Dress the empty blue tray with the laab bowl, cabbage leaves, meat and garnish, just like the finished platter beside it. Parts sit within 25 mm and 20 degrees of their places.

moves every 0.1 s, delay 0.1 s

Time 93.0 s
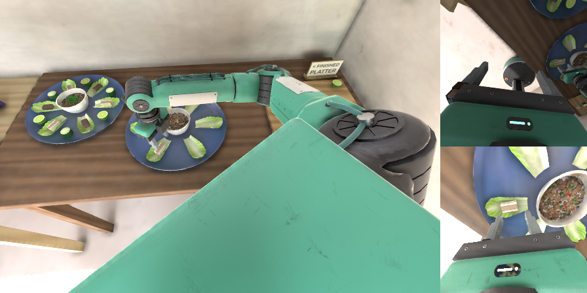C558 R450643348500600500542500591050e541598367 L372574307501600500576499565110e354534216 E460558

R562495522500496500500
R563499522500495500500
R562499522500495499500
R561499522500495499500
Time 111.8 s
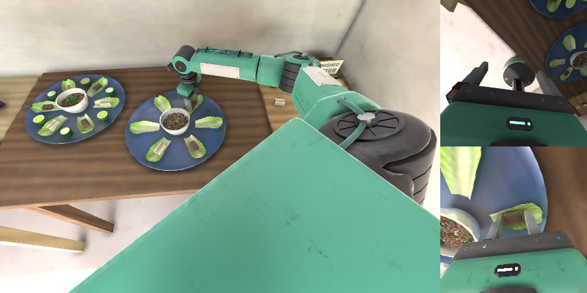C558 R470657402500600500542500591048e558592369 L372574307501600500576499565110e354534216 E460558

R500481498
R506468499
R518458500
R535462499500503500505
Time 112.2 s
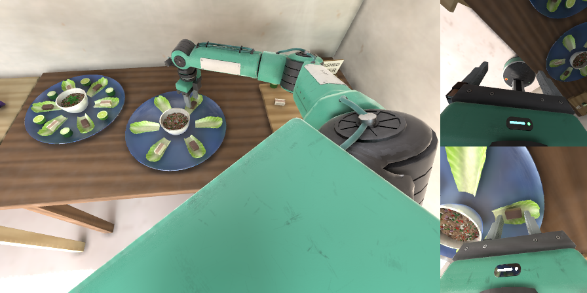C558 R471650402500600500542500591048e559589369 L372574307501600500576499565110e354534216 E460558

R551476500500509500500
R561490500500516500500
R565497500500523500500
R564499500499527500500
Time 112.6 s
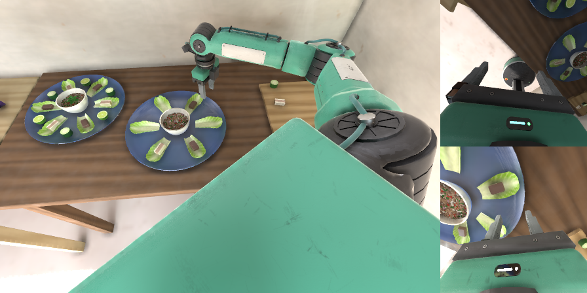C558 R491639402500600501553499585053e578582367 L372574307501600500576499565110e354534216 E460558

R564499500499529500500e549477481
R565499500500529500500
R565498499500529500500
R564499499500529500500
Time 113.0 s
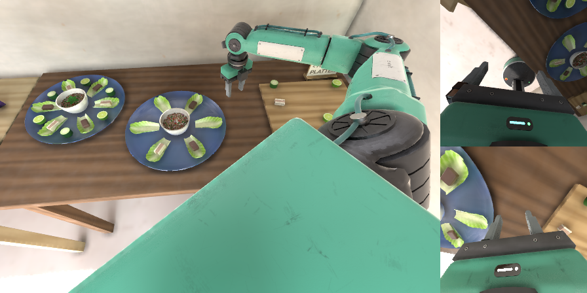C558 R518640403500600500583500556053e600573358 L372574307501600500576499565110e354534216 E460558

R563499500500529500500
R562501500500528500500
R559503500500528500500
R550507500500525500500
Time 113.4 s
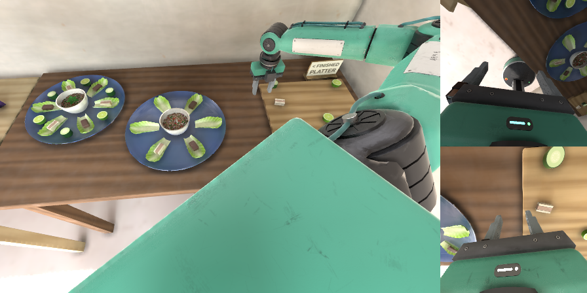C558 R545640403500600500599500516053e616558348 L372574307501600500576499565110e354534216 E460558

R538512500500520500500
R525514499500513500500
R513513499
R505509499
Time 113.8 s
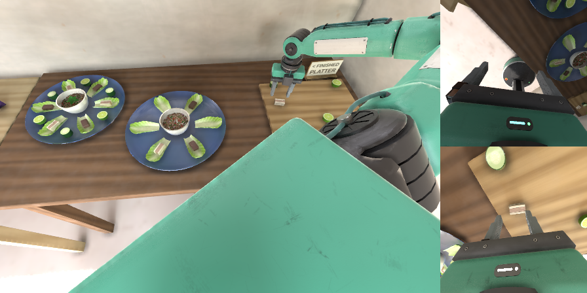C558 R562645404500600500599500486053e621550342 L371574307501600500576499565110e353534217 E460558

hold
hold
hold
R500507497
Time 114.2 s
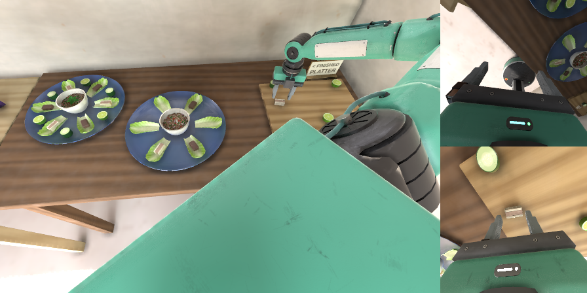C558 R564648403500600500599500485053e621550342 L372574307501600500576499565110e354534216 E460558

R500516496
R501517497
R501512499
R500505499
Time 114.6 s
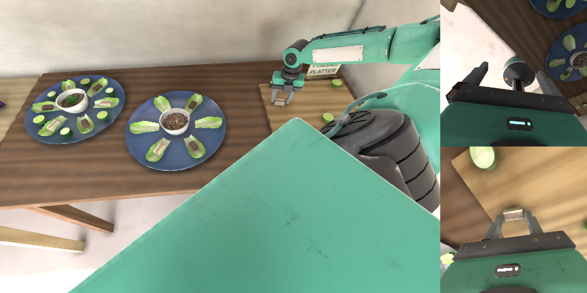C558 R564653403500600500599500485053e620552343 L372574307501600500576499565110e354534216 E460558

hold
hold
R500499499500500500497
R500499499500500500496
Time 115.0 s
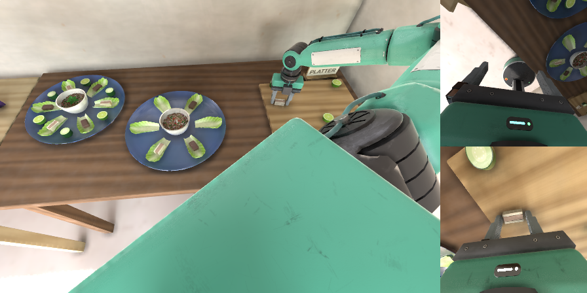C558 R564655403500600500599500485053e620553344 L372574307501600500576499565110e354534216 E460558

R500499499500500500497
hold
R500498498500500500497
hold
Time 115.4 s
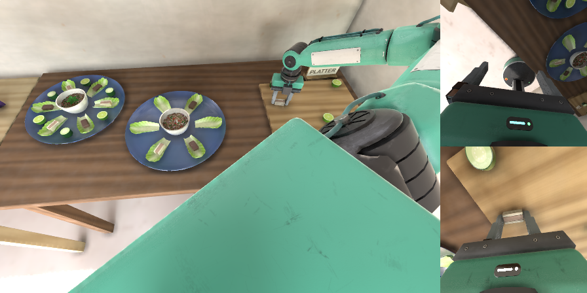C558 R564655403500600500599500485047e620553344 L372574307501600500576499565110e354534216 E460558

R500499499500500500497
R500499499
R500497499500500500497
R500488499
